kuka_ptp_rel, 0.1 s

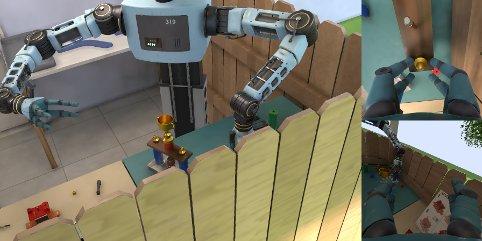R joints 66 65 -74 76 -10 70 153, 541 -226 388, 16 98 -7, 93 -12 35, 112, tips 19 -66 131, 19 66 131, -19 66 131, -19 -66 131. L joints -67 113 39 113 87 -60 -107, 405 324 155, 0 0 -100, 87 50 0, 30, tips 18 23 131, 19 -23 131, -19 -23 131, -19 22 131. Torso joints 792. Base. Camera 1304 374 1035, -75 -22 -62, -22 97 -8

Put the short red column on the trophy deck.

R: PTP_REL {A1 0.05, A2 0.05, A3 0.02, A4 0.06, A5 -0.01, A6 -0.01, A7 0.07}
L: PTP_REL {A1 1.69, A2 -0.70, A3 -0.19, A4 0.72, A5 0.58, A6 -1.31, A7 -0.32}
L: GRIP(30.6)
